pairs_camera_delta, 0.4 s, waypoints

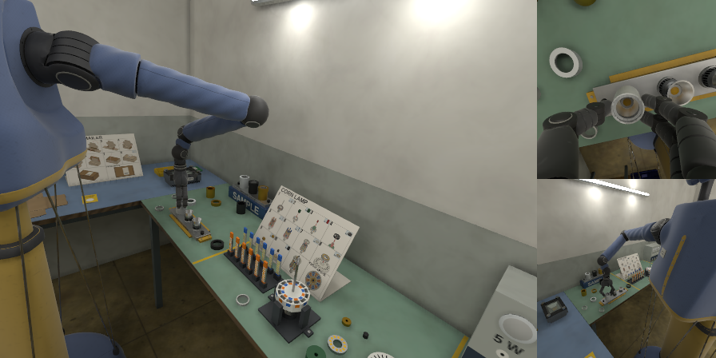R -452 117 1388, -10 93 35, 38 36 -85, 43, tips 0 -33 176, 15 33 178, -15 32 178. Base. Camera 730, 10 -93 -36

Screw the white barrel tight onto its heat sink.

position x=+1 y=+0 z=+0 rotation rx=-4.3 ry=+41.7 rz=+15.7 grip=-15 thumb thumb_x=+0 thumb_y=+22 thumb_z=-7 index index_x=+0 index_y=-18 index_z=-5 middle middle_x=+0 middle_y=-16 middle_z=-4 | base forward=+0 left=+0 turn_left=+0.0
